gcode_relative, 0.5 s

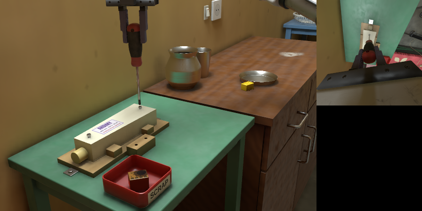R 748 153 1019, 0 0 -100, -92 -38 0, 31. Base. Camera 243 770 1179, 54 -75 -39, -82 -57 -3

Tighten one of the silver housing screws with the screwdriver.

G91 G1 X-3.1 Y-2.1 Z-6.3 A0.2 B-0.1 C50.3 S21.4
